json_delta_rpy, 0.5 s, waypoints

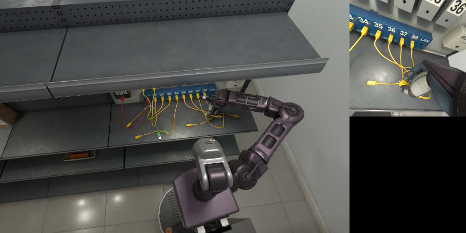R 437 -213 1169, -22 37 -90, 77 -50 -40, 9, tips 14 29 104, 18 51 106, 3 49 105, -11 44 102, -23 46 91. Base. Camera 4 100 2001, 48 -13 -87, -28 -96 -1

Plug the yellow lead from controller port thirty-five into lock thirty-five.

{"arm": {"position": {"x": -9.2, "y": 5.0, "z": 15.6}, "rotation": {"roll": 5.6, "pitch": 2.1, "yaw": -5.7}, "grip": 0.00, "thumb": {"thumb_x": 0.4, "thumb_y": 13.3, "thumb_z": -4.4}, "index": {"index_x": -0.5, "index_y": -8.5, "index_z": -2.8}, "middle": {"middle_x": 0.4, "middle_y": -4.9, "middle_z": -2.0}, "ring": {"ring_x": 0.3, "ring_y": -0.9, "ring_z": -0.2}, "little": {"little_x": -0.1, "little_y": 0.7, "little_z": 0.0}}, "base": {"forward": 0.1, "left": 0.1, "turn_left": 0.0}}
